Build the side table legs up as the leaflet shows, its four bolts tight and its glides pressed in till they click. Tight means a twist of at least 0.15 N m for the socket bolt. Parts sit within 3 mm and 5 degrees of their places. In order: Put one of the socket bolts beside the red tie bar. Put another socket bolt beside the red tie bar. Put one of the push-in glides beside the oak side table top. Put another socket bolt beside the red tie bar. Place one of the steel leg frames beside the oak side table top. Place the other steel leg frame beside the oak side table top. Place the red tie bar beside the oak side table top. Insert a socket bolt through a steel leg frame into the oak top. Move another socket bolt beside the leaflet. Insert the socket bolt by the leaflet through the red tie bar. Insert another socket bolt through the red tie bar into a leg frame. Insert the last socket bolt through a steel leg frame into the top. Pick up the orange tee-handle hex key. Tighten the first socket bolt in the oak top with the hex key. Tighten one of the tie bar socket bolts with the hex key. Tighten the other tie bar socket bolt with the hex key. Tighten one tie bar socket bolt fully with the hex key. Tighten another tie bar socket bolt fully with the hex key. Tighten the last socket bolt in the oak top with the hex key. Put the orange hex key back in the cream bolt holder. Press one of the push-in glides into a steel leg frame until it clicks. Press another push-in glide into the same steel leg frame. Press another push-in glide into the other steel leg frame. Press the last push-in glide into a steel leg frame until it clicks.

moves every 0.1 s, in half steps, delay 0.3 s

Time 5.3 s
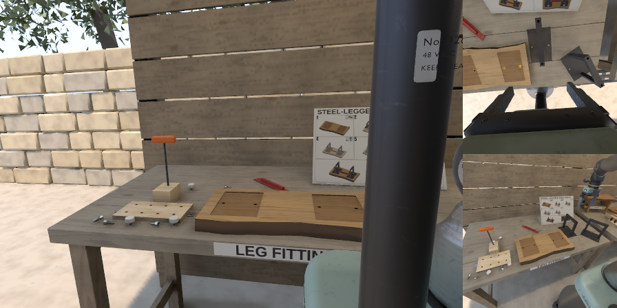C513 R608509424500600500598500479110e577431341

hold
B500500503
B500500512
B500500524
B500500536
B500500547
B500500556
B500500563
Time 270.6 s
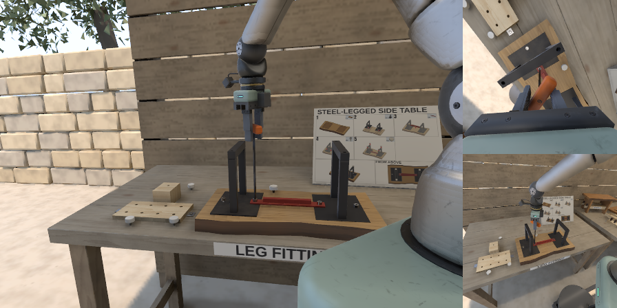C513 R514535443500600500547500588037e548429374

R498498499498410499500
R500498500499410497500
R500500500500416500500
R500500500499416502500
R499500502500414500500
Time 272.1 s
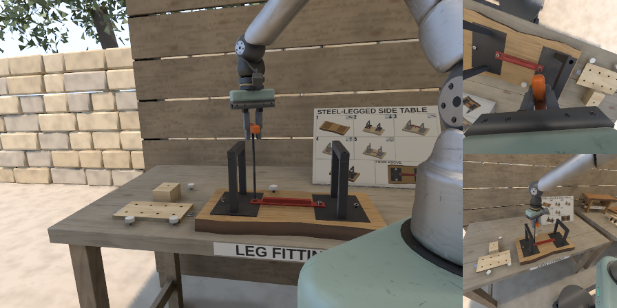C513 R513535443500600500405500467019e563433382

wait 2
R500498500
R500494500
R498484499
R498472495
R495468484504498497500
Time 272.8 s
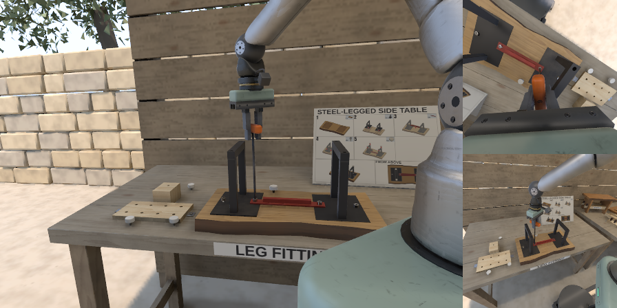C513 R513535443500600500408500462019e564433382

R494474469509498496500
R485480447516498495500
R481486429519496494500
R479492421523496492500
R477496415524496490500
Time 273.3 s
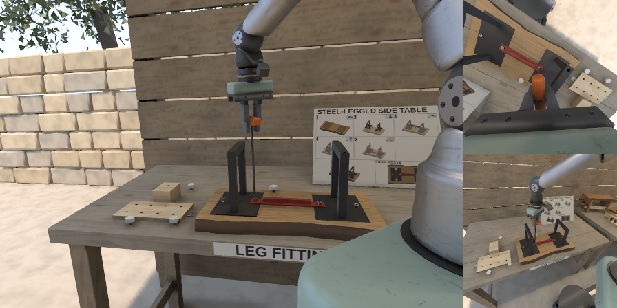C513 R512529438502600505408504461019e562426373

R473500415524492488500
R471508419525486486500
R468518424525480484500
R465524429523476478500
R462530432522472476500
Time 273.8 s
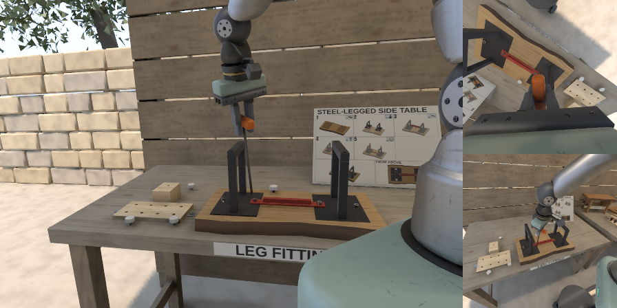C513 R505528416510595528412522458019e555417353

R461532436522470476500
R463534446521466473500
R464536458519464469500
R465540472512462465500
R472540485506460463500
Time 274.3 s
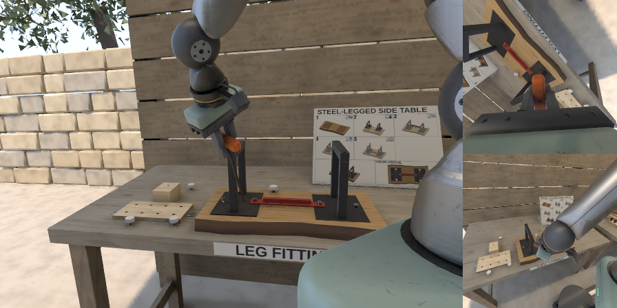C513 R495535397519583553433550446019e541420352

R480534499504466468500
R486526506503476477500
R493516512502486488500
R500510513500494496500
R502504510
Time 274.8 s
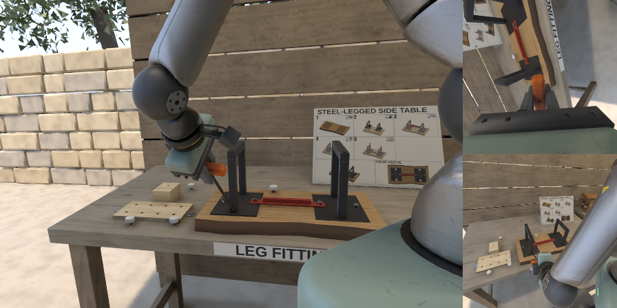C513 R487545392522571567473571434019e525430359

R501502507
hold
hold
hold
R501500503
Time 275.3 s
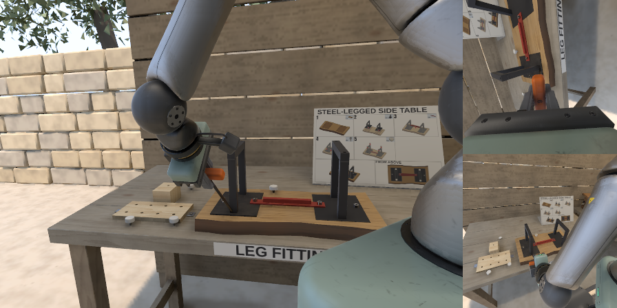C513 R487547394522570568479572434019e524431360

R501500503501500498500
R502498505
hold
R502500505
hold
R500500504
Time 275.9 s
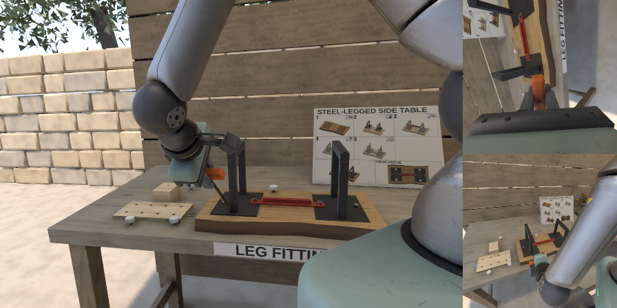C513 R487547395522569569480572434019e524431360

hold
R502500505
R502500505
R503500506
R502500508
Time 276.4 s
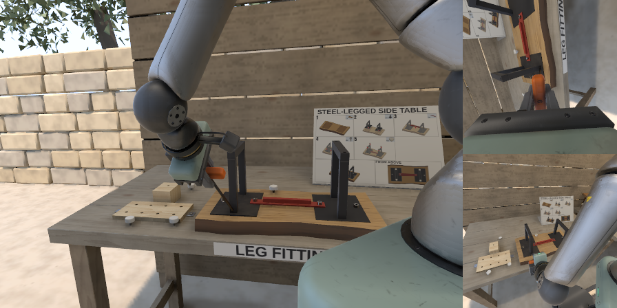C513 R487547396522570568479572433019e525431361

hold
hold
R501500507
hold
hold
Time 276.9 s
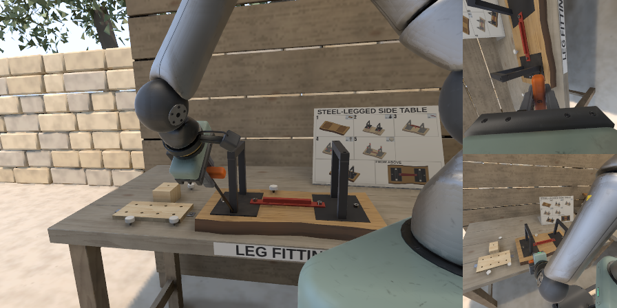C513 R487547396522570567479571433019e525431361

hold
R502500508
hold
R504500509
R503500511
R503500511
R503500511
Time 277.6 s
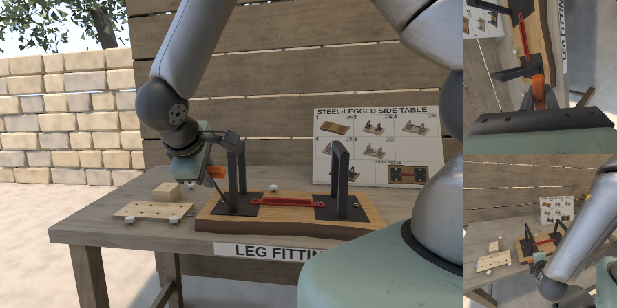C513 R487547397522571567479571432020e525431361

R503500511
R503500511
R502500513
hold
R505502512
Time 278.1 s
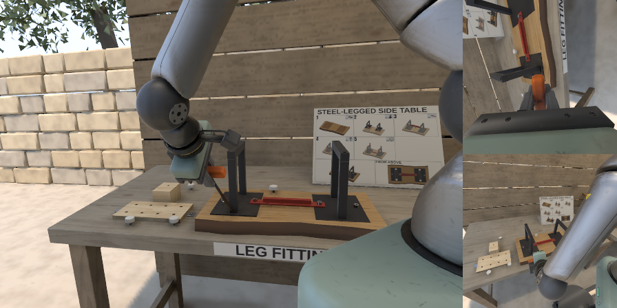C513 R487547397522571567479570432020e526431361

hold
R503500511
hold
hold
hold
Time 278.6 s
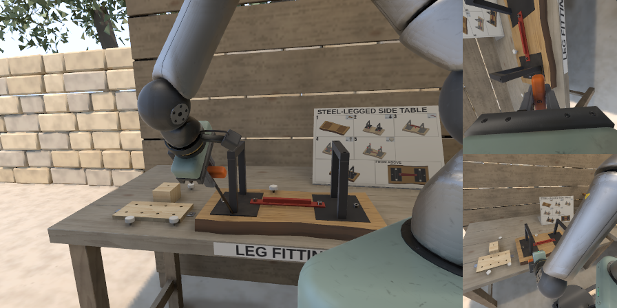C513 R488548398522571567479570432020e526431361

R502500505
R502500501
R500498491
R498498483
R495506475510500498500
R493518471516500495500
R492536468526500489500
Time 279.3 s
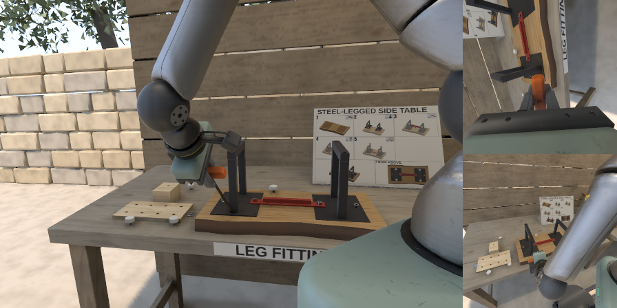C513 R488547396522570568479572433020e524431360

R490552468536500488500
R489556469541498488500e389600484
R490550472540498489500e401602477
R495538479530500491500
R497524485517500493500
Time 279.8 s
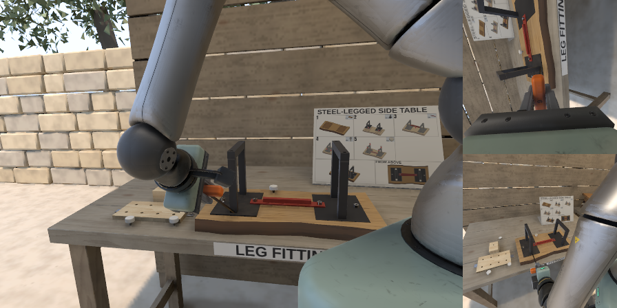C513 R485557388527549583486587453019e501449357

R499510493508500498500
hold
hold
hold
R499500502
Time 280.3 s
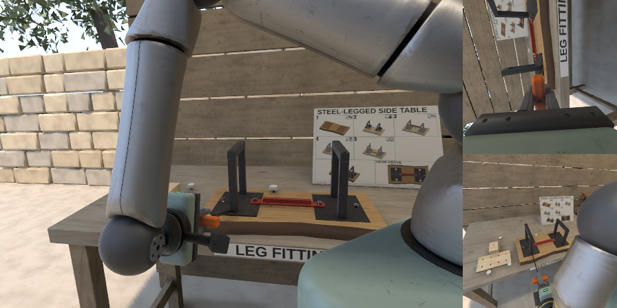C513 R484564384528530591491595471019e490462353

R497502505
R497502510
R500502509
R503502506
R502502505
R502500505
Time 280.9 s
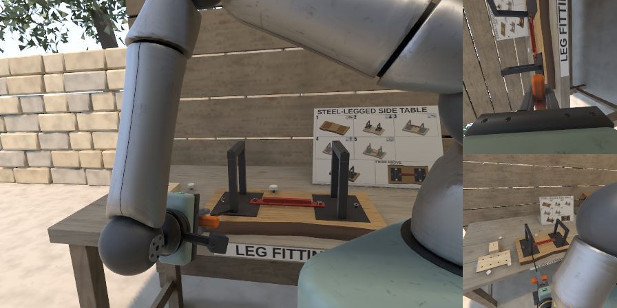C513 R484564385529530591491595471019e491462354

R502500505
R502500505
R501502507
R502502508500500500500
R504502509
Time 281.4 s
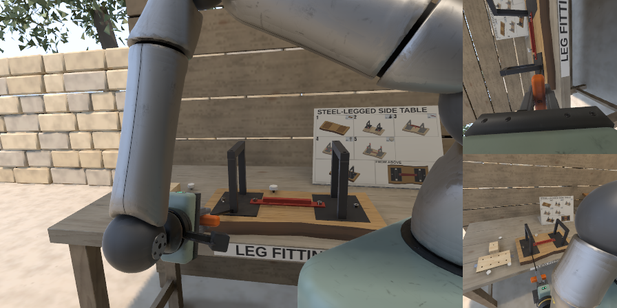C513 R484565386528531591491595471019e491462354

R503502511
R505502512
R504502514
hold
hold
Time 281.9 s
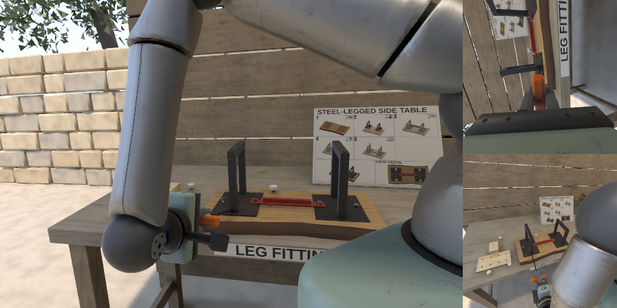C513 R484565386529531591491595470019e491462354

R506504514
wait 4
R507502517
R506502519
R506504519
R508504520
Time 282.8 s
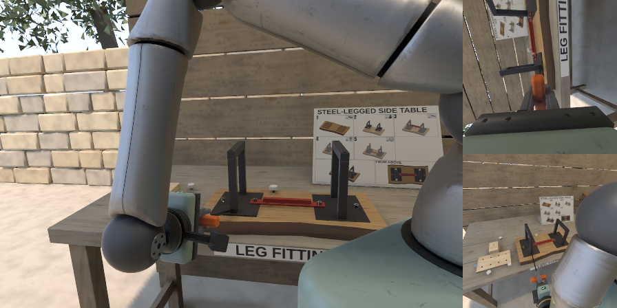C513 R484565386529531591491595470019e491462354

R508504523
hold
hold
R508504520
R509504521
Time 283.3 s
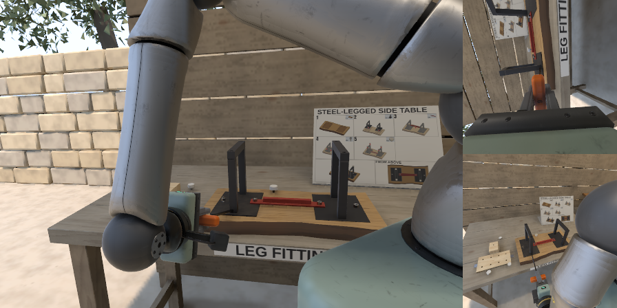C513 R484565387528531591491595470019e491462355

hold
hold
hold
R506504514
R506502510
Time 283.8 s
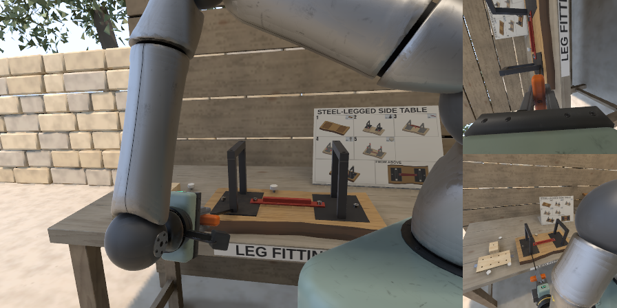C513 R484565387528531591491595470019e491462355

R504498500500502500500
R504490493498502504500
R508474486493504512500
R514458487485506524500
R525438495477510535500
R534426504470514543500
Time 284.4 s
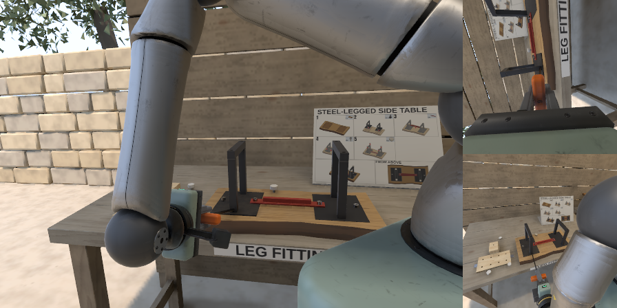C513 R485562386528535590486594468019e494458354

R539424516468520547500
R540430528468526547500
R541438542468536547500
R545446556468546547500
R544452566469552545500
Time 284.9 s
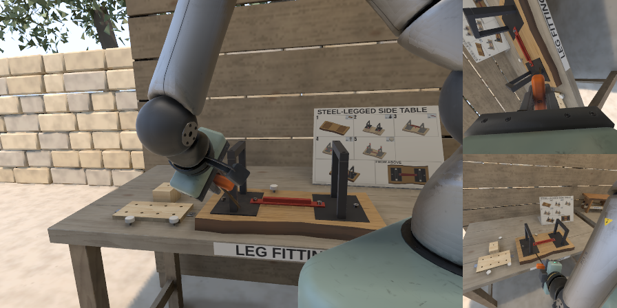C513 R494543389520567572446568451019e528426354

R544456571470554543500
R544462571471558541500
R547468568473564538500
R548482562476568532500
R553494553479574527500
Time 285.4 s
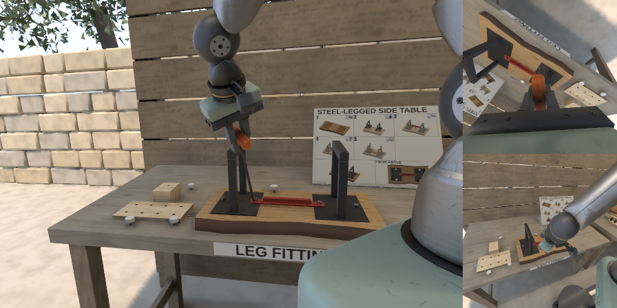C513 R507530406513591539406524477019e554416347

R558506549479582523500
R560512545481586519500
R556516544483580516500
R553518537484568514500
R544520528487550511500
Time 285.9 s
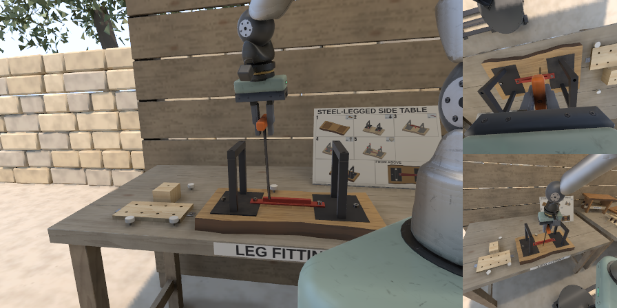C513 R522529422506599511412500547019e560418356

R532520517492532507500
R520516506496514503500
R511512501500504500500
hold
hold
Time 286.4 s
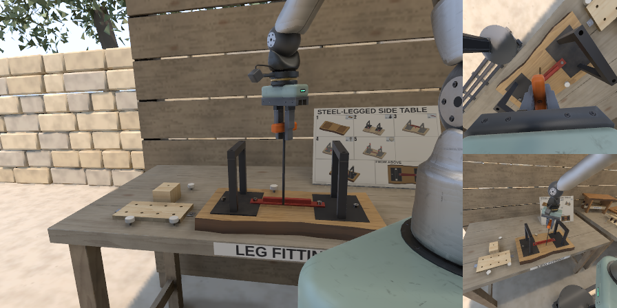C513 R532534428499600499439500579019e564421364

R500500500
hold
R502498501500502500500
R510494503500510500500
R522490505500522500500
R536486508500540500500
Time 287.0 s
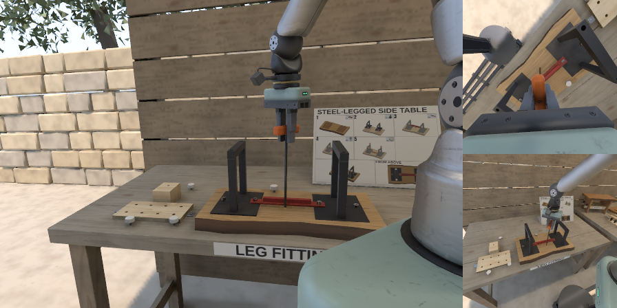C513 R533535429500600499440500580019e564421364

R544482510500560500500
R544480510500578500500
R538484509500590500500
R524490506500596500500
R512496504501598498500
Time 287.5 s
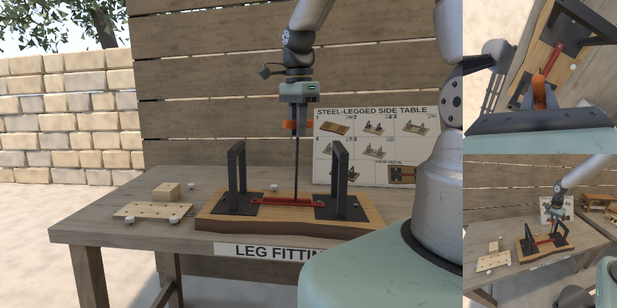C513 R543531431499600500483500598019e565419361

R505498503499600497500
R507498504500600500500
R512498504500598500500
R517498502500598500500
R522498505500598500500
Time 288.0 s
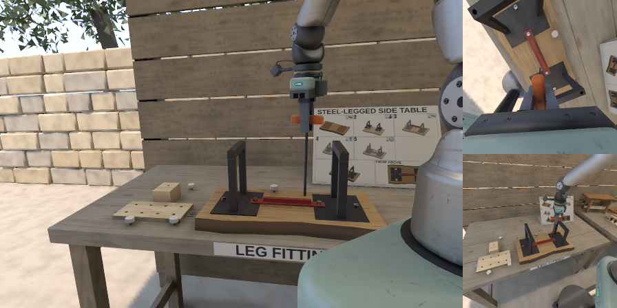C513 R547530432500600500570500571019e562419359

R527500505500592500500
R527504505500576500500
R525510504500560500500
R519516503500538500500
R511518501500520500500
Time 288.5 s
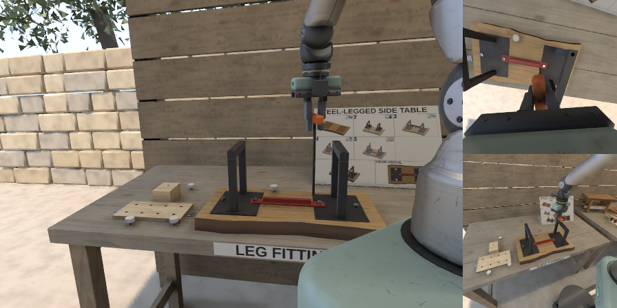C513 R553530433500600500600500492019e561419359

R504514500500508500500
R500508500
R500504500
hold
hold
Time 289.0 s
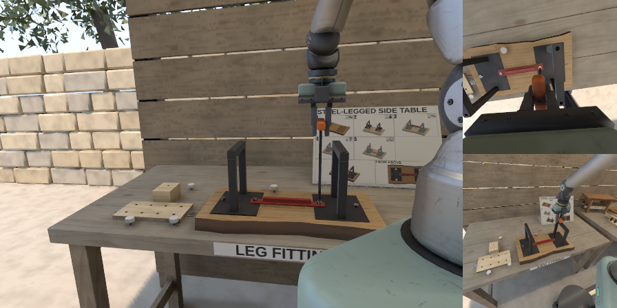C513 R556533434500600500596500472019e560420362

hold
R498502499
R499504497
R501506498
R500508500
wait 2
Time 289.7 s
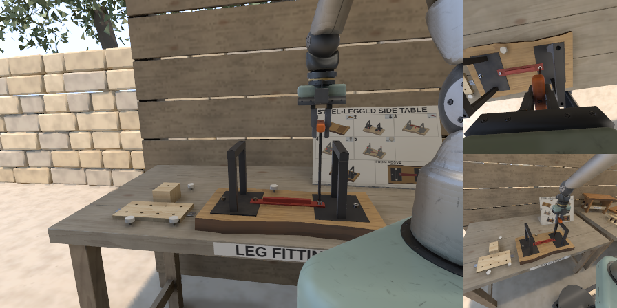C513 R556535434500600500596500473019e560420362

hold
R500502500
R500504500499496502500
R500502500499468502500
R500500500500436500500e521500502
R501500498500422500500
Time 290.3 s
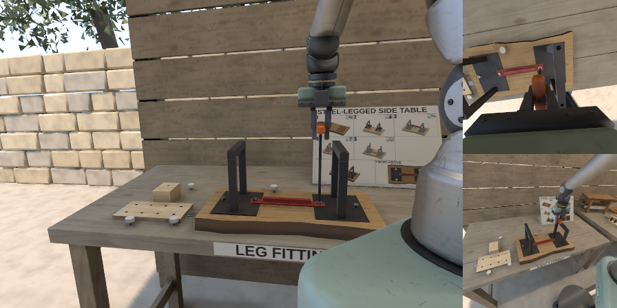C513 R556536434500600500596500473019e560421363

R503500499500416500500
R500500500500416500500
R502500501500416500500
R502500501499416502500
R502500501501418503500
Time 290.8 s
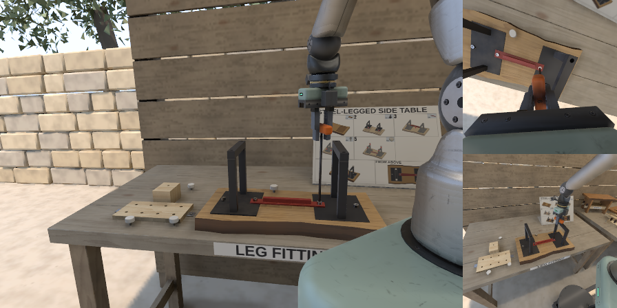C513 R556536434500600500594500533020e565421363

R500500500502420501500
R500500500502420501500
R502500501499420502500
R503500504499420502500
R501500503500422500500
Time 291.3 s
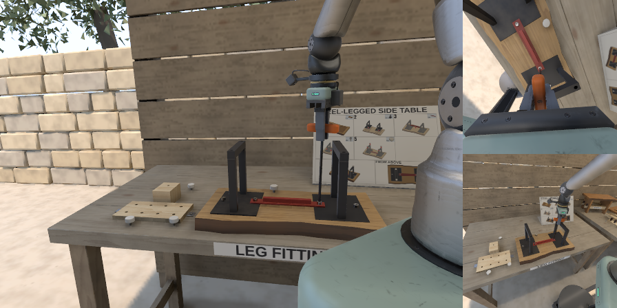C513 R557536434500600500544500590020e569421364

R499500502502422501500
R501500503502422501500
R501500503500420500500
R499500502500422500500
R499500502502422501500
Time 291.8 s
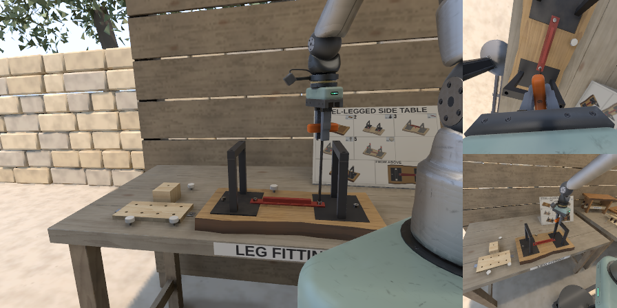C513 R557536435500600500469500595019e573421365

R499500502500422500500
R498500504500426500500
R499500502500454500500
hold
hold
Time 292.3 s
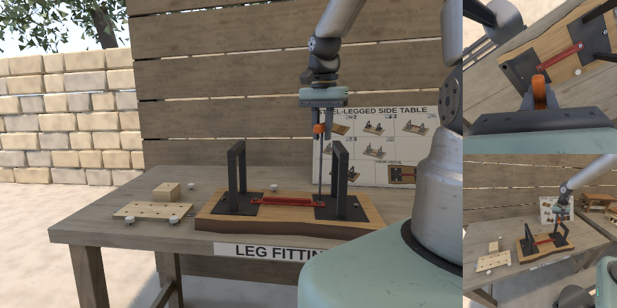C513 R557536435500600500412500548019e578422366

R500494500
R496486500502504501500
R487474500500516500500
R476466498500530500500
R464464499500550500500
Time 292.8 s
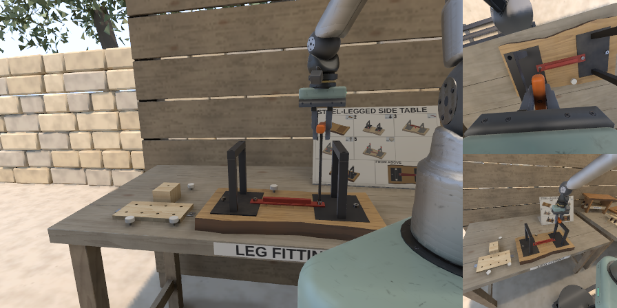C513 R557535435500600500407500536019e578422365

R453466500500566500500
R444478502498580499500
R441488505500590500500
R442496507500594500500
R443502508499594502500
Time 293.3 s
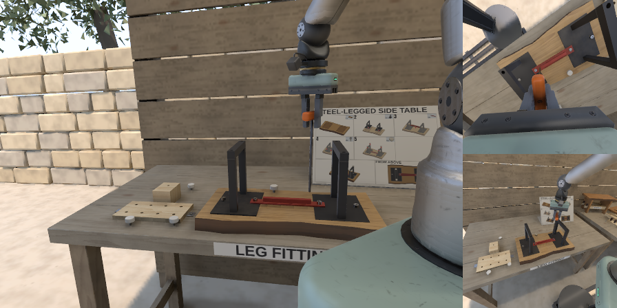C513 R547526435500600500432500573019e571420362

R445506509499594502500
R446506508500596500500
R446504508500596500500
R447504510500594500500
R447506515500592500500
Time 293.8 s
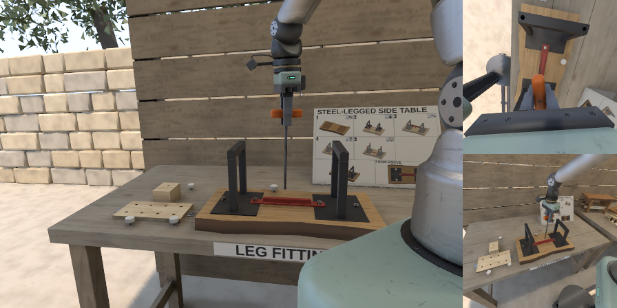C513 R531526437499600500516500599019e561422366

R450508517500586500500
R461514518500570500500
R472518514500554500500
R483518511500534500500
R492516507502516501500
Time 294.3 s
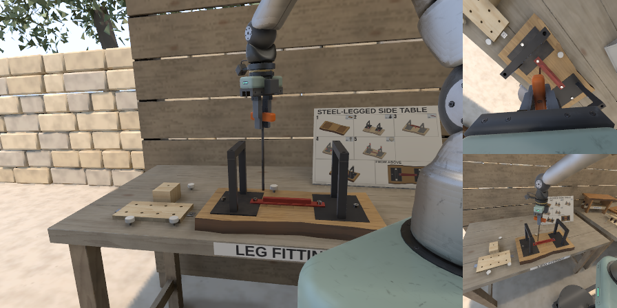C513 R517528441500600500585500552019e551426370

R496512503501506503500
R500508500
hold
R500502500
hold
